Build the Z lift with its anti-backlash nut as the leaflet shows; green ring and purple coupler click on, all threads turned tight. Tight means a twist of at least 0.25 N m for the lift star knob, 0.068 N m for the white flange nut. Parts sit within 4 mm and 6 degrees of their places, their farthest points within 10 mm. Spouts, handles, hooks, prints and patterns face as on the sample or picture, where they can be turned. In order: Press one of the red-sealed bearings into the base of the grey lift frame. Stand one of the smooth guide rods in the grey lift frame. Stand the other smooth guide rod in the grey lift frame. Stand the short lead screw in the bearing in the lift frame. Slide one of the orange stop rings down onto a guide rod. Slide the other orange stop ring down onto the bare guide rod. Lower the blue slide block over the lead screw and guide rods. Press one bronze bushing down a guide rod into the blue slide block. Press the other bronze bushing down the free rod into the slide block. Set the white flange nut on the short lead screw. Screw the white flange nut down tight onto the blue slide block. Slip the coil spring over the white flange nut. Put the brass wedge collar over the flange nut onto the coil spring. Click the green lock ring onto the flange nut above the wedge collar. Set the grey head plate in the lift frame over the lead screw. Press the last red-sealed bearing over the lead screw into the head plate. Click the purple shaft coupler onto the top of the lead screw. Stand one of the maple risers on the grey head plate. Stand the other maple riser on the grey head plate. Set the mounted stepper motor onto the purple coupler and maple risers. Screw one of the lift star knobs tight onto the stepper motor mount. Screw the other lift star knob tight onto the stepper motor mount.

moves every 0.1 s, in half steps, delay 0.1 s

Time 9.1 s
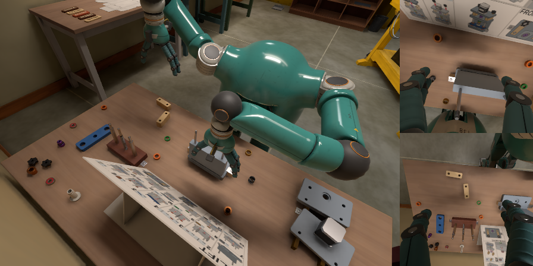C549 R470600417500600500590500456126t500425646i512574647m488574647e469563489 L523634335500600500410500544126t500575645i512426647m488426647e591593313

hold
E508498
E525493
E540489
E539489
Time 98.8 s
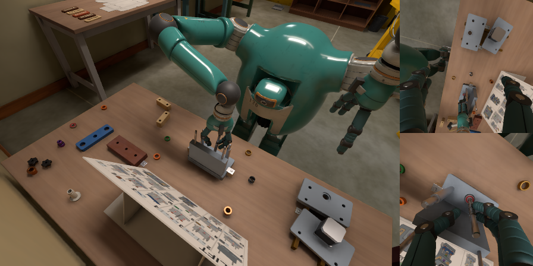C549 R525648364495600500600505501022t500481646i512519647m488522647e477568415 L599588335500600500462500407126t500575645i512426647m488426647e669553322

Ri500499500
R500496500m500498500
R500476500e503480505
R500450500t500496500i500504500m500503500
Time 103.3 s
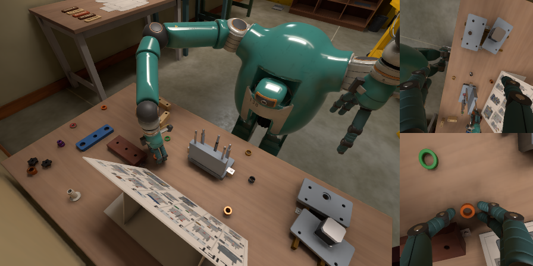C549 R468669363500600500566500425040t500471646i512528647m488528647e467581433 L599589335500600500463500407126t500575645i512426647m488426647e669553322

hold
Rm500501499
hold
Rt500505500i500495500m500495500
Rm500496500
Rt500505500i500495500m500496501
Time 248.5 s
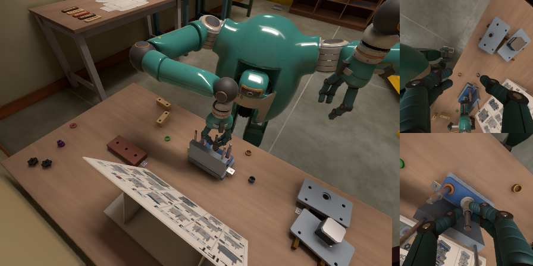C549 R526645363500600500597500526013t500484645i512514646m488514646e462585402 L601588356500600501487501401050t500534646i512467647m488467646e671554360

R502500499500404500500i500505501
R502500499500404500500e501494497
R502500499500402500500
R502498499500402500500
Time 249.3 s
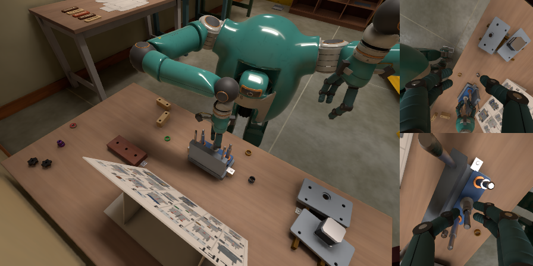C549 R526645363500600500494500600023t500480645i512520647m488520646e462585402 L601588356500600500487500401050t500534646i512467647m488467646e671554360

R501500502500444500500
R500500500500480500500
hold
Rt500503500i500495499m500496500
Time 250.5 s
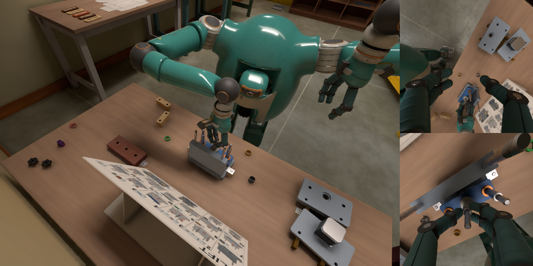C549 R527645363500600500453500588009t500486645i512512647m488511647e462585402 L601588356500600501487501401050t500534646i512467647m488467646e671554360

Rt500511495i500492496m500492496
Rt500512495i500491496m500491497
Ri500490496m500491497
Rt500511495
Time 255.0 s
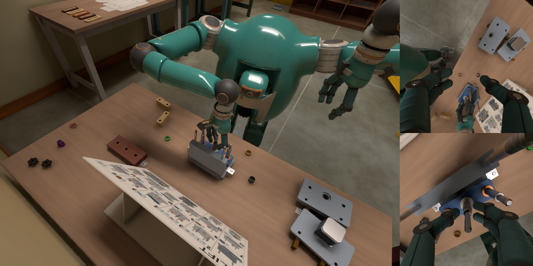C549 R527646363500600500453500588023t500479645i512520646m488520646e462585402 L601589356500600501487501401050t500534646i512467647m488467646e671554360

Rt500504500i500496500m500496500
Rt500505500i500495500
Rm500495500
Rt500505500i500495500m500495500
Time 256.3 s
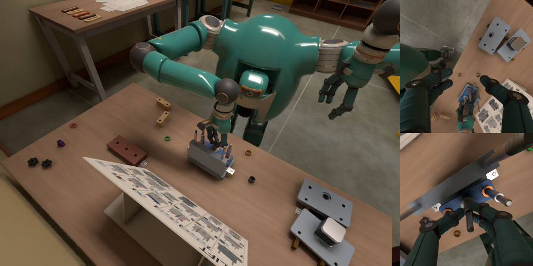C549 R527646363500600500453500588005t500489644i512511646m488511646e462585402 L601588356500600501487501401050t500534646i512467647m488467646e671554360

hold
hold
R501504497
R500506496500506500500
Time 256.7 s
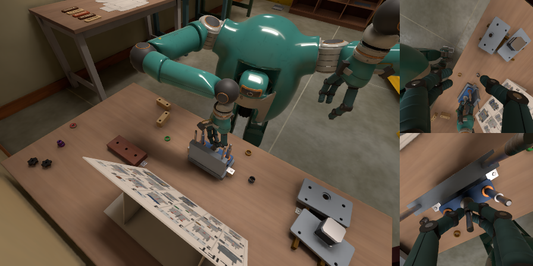C549 R527646363500600500453500588004t500489644i512511646m488511646e462585402 L601588356500600501487501401050t500534646i512467647m488467646e671554360

R499508498500540500500
R497508499500576500500
R496508500500594500500
R496508500500598500500
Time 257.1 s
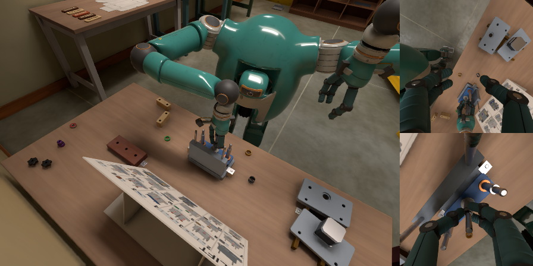C549 R527646363500600500489500599005t500489645i512510645m488511646e463585402 L601589356500600501487501401050t500534646i512467647m488467646e671554360

R496508501498598501500
R496508501498598501500
R496508501500598500500
R496508501500598500500
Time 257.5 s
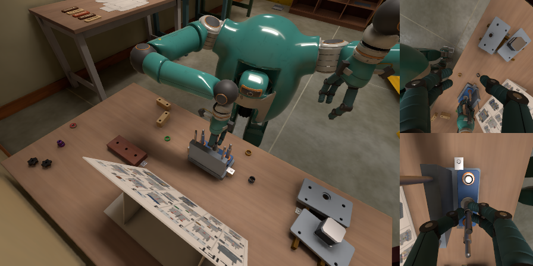C549 R526646363500600500566500576005t500489645i512510645m488511646e462586402 L601589356500600501487501401050t500534646i512467647m488467646e671554360

R497508503498598501500
R497508503498598501500
R499508503500598500500
R499508503501592502500e500498500
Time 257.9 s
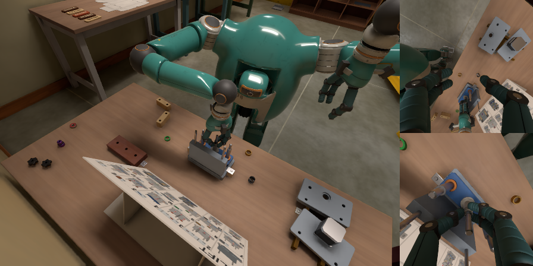C549 R526647364500600500599500512004t500489645i512510645m488511646e461587403 L601589356500600501487501401050t500534646i512467647m488467646e671554360

R498508501501558502500
R498506501
R498506501500504500500
hold
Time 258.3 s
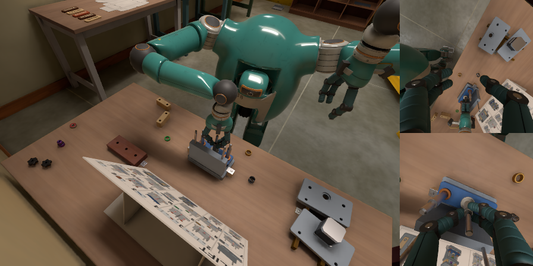C549 R526647364500600500599500487004t500489645i512510645m488511646e462586403 L601589356500600501487501401050t500534646i512467647m488467646e671554360

Rt500509496i500494498m500492497
R498504501t500503499i500498499m500497499
R498502501t500499500i500501500m500501500
Rt500498500i500502500m500502500
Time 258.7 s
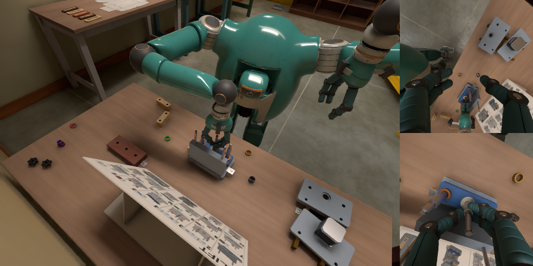C549 R526647364500600500599500487006t500488645i512511645m488511646e461586403 L601589356500600501487501401050t500534646i512467647m488467646e671554360

R500502500500494500500t500497500i500503500m500504500
R500502500500460500500t500496500i500504500m500504500
R501502497500422500500t500493500i500508501m500507501
R501500497501406502500i500507501m500506501
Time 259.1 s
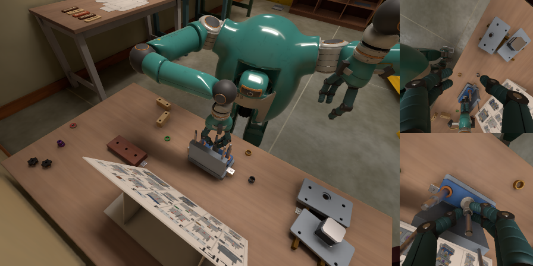C549 R526647364500600500600500508013t500484645i512514645m488515646e461587403 L601588356500600501487501401050t500534646i512467647m488467646e671554360

R502500499501404502500i500504501m500504501
R502500499502404499500m500501500
R502500499502402499500
R502500499500404500500
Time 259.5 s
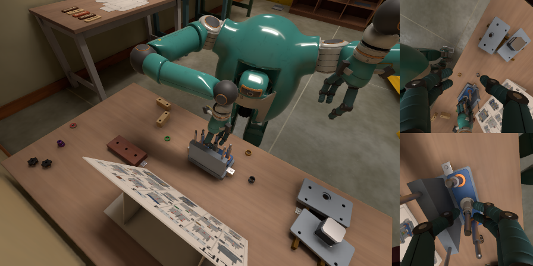C549 R526647363500600500562500578023t500479645i512520647m488519646e462587402 L601588356500600500487501401050t500534646i512467647m488467646e671554360

R502500499500404500500e502492499
R502500499500404500500
R502498499500404500500
R503500501502404499500
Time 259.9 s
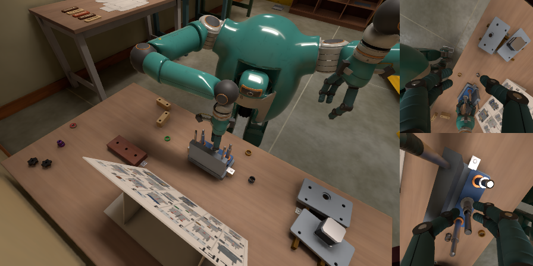C549 R527647363500600500494500600023t500479645i512520647m488519646e462586402 L601588356500600501487501401050t500534646i512467647m488467646e671554360

R503500501502410499500
R500500500500444500500
hold
R500500500500498500500
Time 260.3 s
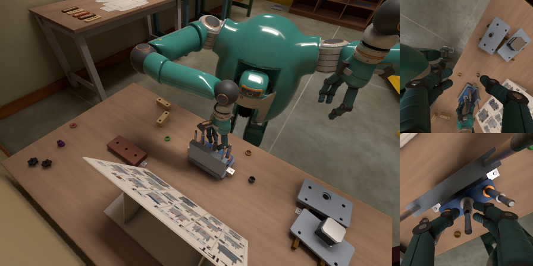C549 R527647363500600500453500588023t500479645i512520647m488519646e462586402 L601588356500600501487501401050t500534646i512467647m488467646e671554360

Rt500503500i500496500m500496500
Rt500504500i500495500
Ri500495500m500496500
Rt500504500i500495500m500496500
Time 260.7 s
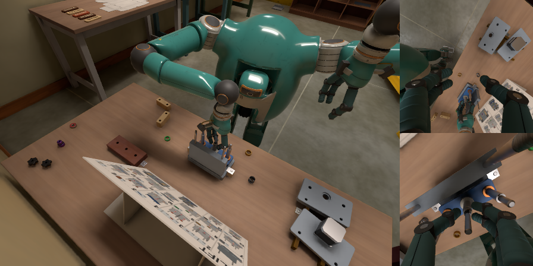C549 R527647363500600500453500588017t500482645i512516647m488516646e463586402 L601588356500600501487501401050t500534646i512467647m488467646e671554360

Rt500504500i500495500m500496500
Rt500504501i500495500m500496500
Rt500504501i500499500m500496500
Rt500501500i500498499m500499500
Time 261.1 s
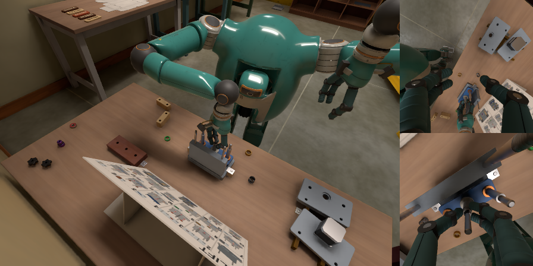C549 R527647363500600500453500588009t500486646i512513647m488512647e463586402 L601588356500600501487501401050t500534646i512467647m488467646e671554360

Rt500506497i500494497m500496498
Rt500507496i500492497m500495498
Rt500505497i500494498m500497498
Rt500506497i500494498m500496498
Rt500507497i500493498m500495498
Rt500508496i500493497
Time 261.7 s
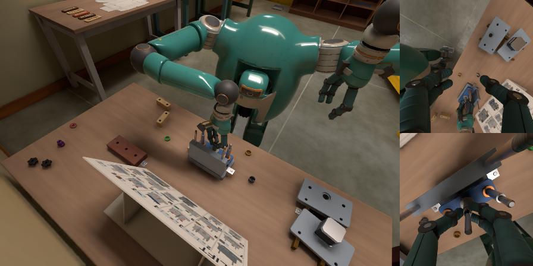C549 R527647363500600500453500588006t500487645i512511646m488511646e463586402 L601588356500600501487501401050t500534646i512467647m488467646e671554360

Rt500509496i500492497m500494498
hold
hold
hold
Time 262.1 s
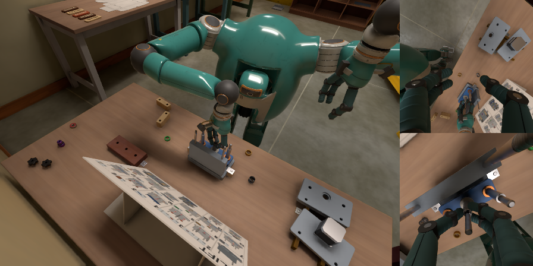C549 R527647363500600500453500588006t500488644i512510646m488510646e463586402 L601588356500600501487501401050t500534646i512467647m488467646e671554360

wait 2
R500502500
R500506500500506500500
R499506498500540500500
R497506499500576500500t500510496i500492497m500494498
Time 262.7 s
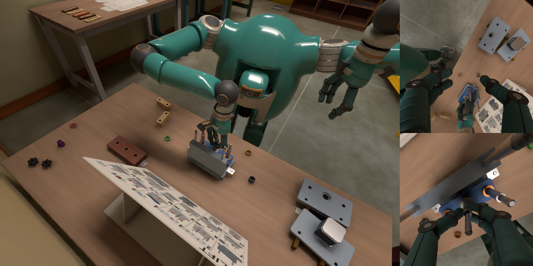C549 R527647363500600500465500593005t500488644i512510646m488510646e463586402 L601588356500600501487501401050t500534646i512467647m488467646e671554360

R498506501500594500500t500511495i500491497m500493497
R496506501500598500500t500513494i500490496m500491497
R496506501498598501500
R498506501498596501500
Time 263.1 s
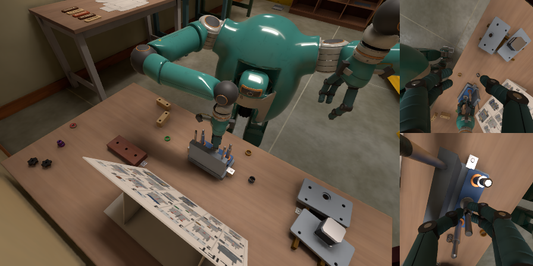C549 R526647363500600500535500594005t500488644i512510646m488510645e462587402 L601589356500600501487501401050t500534646i512467647m488467646e671554360

R498508501500596500500m500492497e498498501
R496508501500598500500
R496506501500598500500
R498508501500598500500
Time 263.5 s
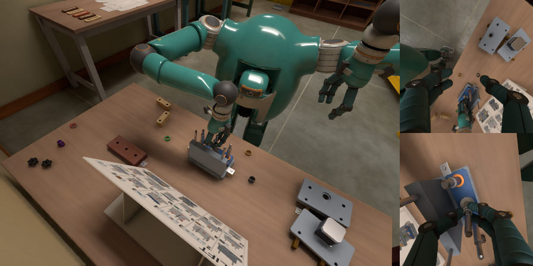C549 R526648363500600500588500547005t500488644i512510646m488510646e462587402 L601589356500600501487501401050t500534646i512467647m488467646e671554360

R499508503501598502500
R499506503501592502500
R498506501498558501500
hold
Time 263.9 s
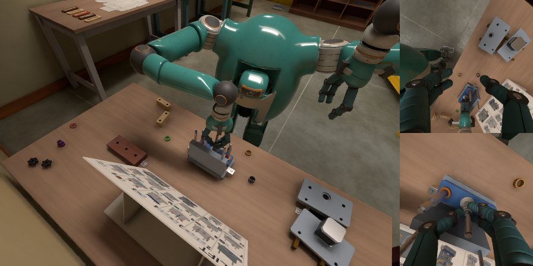C549 R526648364500600500600500491005t500488644i512510646m488510646e462587402 L601589356500600501487501401050t500534646i512467647m488467646e671554360

R498506501501504502500
hold
Rt500510496i500493498m500494498
R500504500t500503499i500498499m500498499
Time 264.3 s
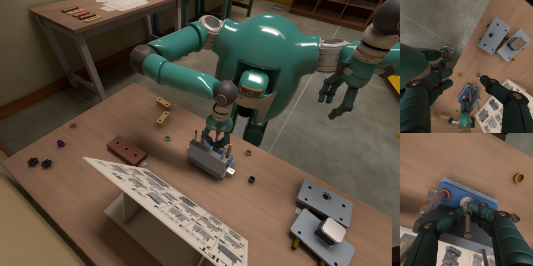C549 R526648364500600500599500487005t500488644i512510646m488510646e462587402 L601589356500600501487501401050t500534646i512467647m488467646e671554360

Rt500499500i500501500m500501500
R500504500t500498500i500502500m500502500
R500502500500492500500t500497500i500503500m500503500
R500502500500456500500t500496500i500505500m500505500
R499502498502416499500t500494500i500509501m500508501
R501502497502396499500i500509501m500508501
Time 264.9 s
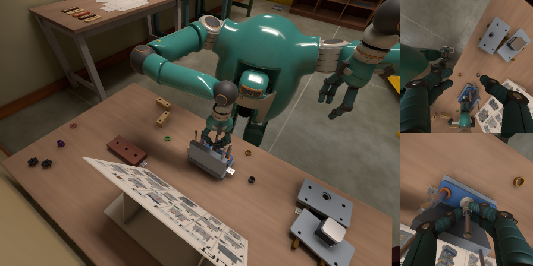C549 R526648364500600500600500501012t500484645i512513646m488513645e462587402 L601588356500600501487501401050t500534646i512467647m488467646e671554360

R502500499500392500500t500497501i500505501m500505501
R502498499500392500500i500501500
R502498499500394500500e502492499
R502500499500394500500
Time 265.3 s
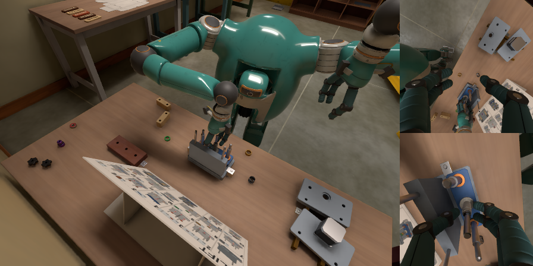C549 R526648364500600500569500573023t500480645i512520647m488520646e462588402 L601588356500600500487501401050t500534646i512467647m488467646e671554360

R502500499500392500500
R502500499502392499500
R502500499500400500500
R500502500500438500500
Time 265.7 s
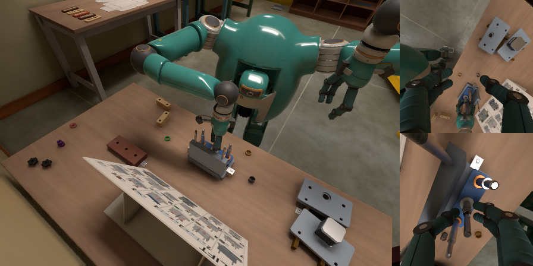C549 R527648363500600500485500599024t500479646i512520646m488520647e462587402 L601588356500600501487501401050t500534646i512467647m488467646e671554360

R500504500
R500504500
R500502500500500500500
hold
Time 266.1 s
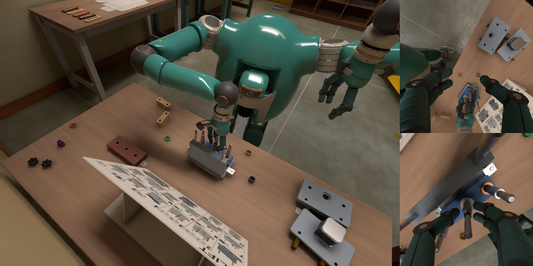C549 R527648363500600500467500594023t500479646i512520646m488520647e463587402 L601588356500600501487501401050t500534646i512467647m488467646e671554360

Rt500504500i500496500m500496500
Rt500505500m500495500
Rt500505500i500495500m500495500
Rt500505500i500495500m500495500
Rt500505500i500495500m500495500
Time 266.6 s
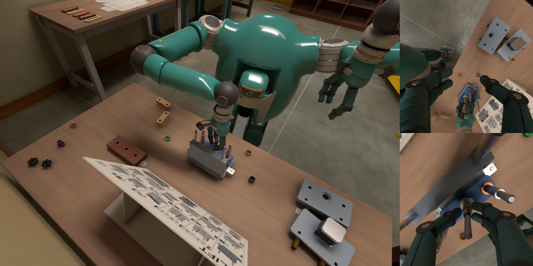C549 R527648363500600500467500594014t500484646i512515646m488515647e463587402 L601588356500600501487501401050t500534646i512467647m488467646e671554360

Rt500502500i500495500m500495500
Rt500506497i500496498m500496498
Rt500517491i500487494m500489494
Rt500526485i500481490m500482491
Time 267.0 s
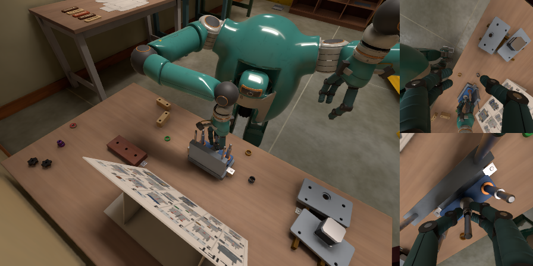C549 R527648363500600500467500594009t500486645i512513647m488511646e462587402 L601588356500600501487501401050t500534646i512467647m488467646e671554360

Rt500526485i500480490m500482491
Rt500526485i500478489m500481491
Rt500526484m500480490
Rt500521489i500482492m500484493
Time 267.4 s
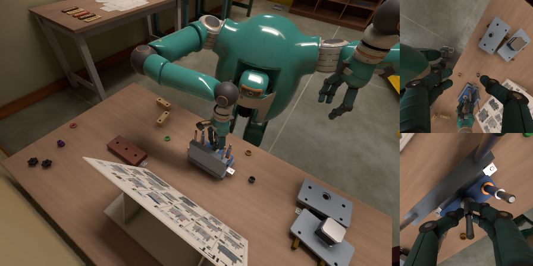C549 R527648363500600500467500594004t500490644i512512646m488510645e463587402 L601588356500600501487501401050t500534646i512467647m488467646e671554360

Rt500518491i500485493m500486494
R499504498
R499506496500506500500
R497508499500542500500t500519490i500483493m500485493
R496508500500578500500t500522488i500481492m500483492
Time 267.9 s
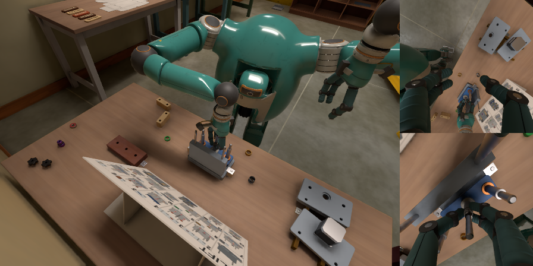C549 R527648363500600500473500596005t500490644i512512646m488511645e463587402 L601588356500600501487501401050t500534646i512467647m488467646e671554360

R496508500500594500500t500525486i500479490m500480491
R496508501500598500500t500526485i500478489m500479490e498500501
R495508504500598500500
R495508504500600500500t500525485m500479489
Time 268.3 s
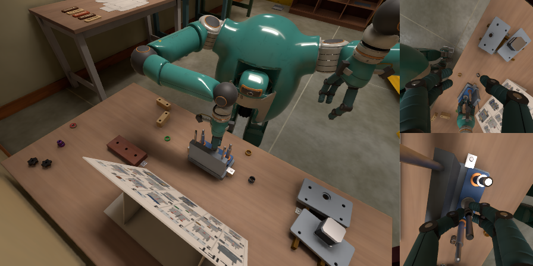C549 R526648363500600499541501591004t500490643i512513646m488511646e462587402 L601589356500600501487501401050t500534646i512467647m488467646e671554360

R497508503503600501500
R497510503502592499500
R497516503500558500500
R497520503
